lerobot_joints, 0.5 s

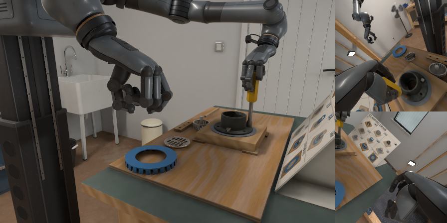R joints 80 86 -98 123 -131 41 -112, 481 -202 205, 1 0 -100, 99 16 1, 9, tips 17 29 107, 25 64 109, 6 44 75, -13 40 67. L joints 60 48 -55 55 112 -88 -95, 618 264 192, 0 0 -100, 32 95 0, 18, tips 18 -28 123, 25 -60 124, 6 -66 125, -14 -43 56. Torso joints 858. Base. Camera 690 -535 319, -41 87 -27, 91 42 0
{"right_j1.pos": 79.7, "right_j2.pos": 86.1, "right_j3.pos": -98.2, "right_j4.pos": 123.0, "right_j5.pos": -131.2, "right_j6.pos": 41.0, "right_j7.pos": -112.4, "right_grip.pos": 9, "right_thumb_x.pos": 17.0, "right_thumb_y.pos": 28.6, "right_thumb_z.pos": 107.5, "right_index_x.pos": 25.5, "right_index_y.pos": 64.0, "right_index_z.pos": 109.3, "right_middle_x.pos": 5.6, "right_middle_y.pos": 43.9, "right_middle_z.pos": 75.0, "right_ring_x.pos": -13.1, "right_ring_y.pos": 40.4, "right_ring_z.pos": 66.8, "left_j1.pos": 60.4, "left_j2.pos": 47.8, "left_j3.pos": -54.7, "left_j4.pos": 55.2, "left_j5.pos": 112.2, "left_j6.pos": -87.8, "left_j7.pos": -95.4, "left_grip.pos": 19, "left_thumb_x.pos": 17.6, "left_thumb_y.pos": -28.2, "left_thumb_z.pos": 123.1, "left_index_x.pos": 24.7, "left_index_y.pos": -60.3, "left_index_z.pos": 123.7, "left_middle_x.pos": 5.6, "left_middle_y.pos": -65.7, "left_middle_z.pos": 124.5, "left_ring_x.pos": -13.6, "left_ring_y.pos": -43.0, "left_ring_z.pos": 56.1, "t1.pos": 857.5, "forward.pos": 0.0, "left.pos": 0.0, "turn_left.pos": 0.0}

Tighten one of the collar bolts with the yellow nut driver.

{"right_j1.pos": 79.7, "right_j2.pos": 86.0, "right_j3.pos": -98.2, "right_j4.pos": 122.9, "right_j5.pos": -131.2, "right_j6.pos": 41.0, "right_j7.pos": -112.4, "right_grip.pos": 9, "right_thumb_x.pos": 16.9, "right_thumb_y.pos": 28.6, "right_thumb_z.pos": 107.4, "right_index_x.pos": 25.6, "right_index_y.pos": 64.1, "right_index_z.pos": 109.5, "right_middle_x.pos": 5.6, "right_middle_y.pos": 43.9, "right_middle_z.pos": 75.1, "right_ring_x.pos": -13.2, "right_ring_y.pos": 40.4, "right_ring_z.pos": 66.9, "left_j1.pos": 59.8, "left_j2.pos": 48.5, "left_j3.pos": -54.5, "left_j4.pos": 56.3, "left_j5.pos": 112.3, "left_j6.pos": -86.5, "left_j7.pos": -93.3, "left_grip.pos": 21, "left_thumb_x.pos": 17.6, "left_thumb_y.pos": -26.4, "left_thumb_z.pos": 123.2, "left_index_x.pos": 24.8, "left_index_y.pos": -61.7, "left_index_z.pos": 123.7, "left_middle_x.pos": 5.6, "left_middle_y.pos": -66.9, "left_middle_z.pos": 124.7, "left_ring_x.pos": -13.4, "left_ring_y.pos": -42.7, "left_ring_z.pos": 56.4, "t1.pos": 857.6, "forward.pos": -0.1, "left.pos": 0.0, "turn_left.pos": 0.0}
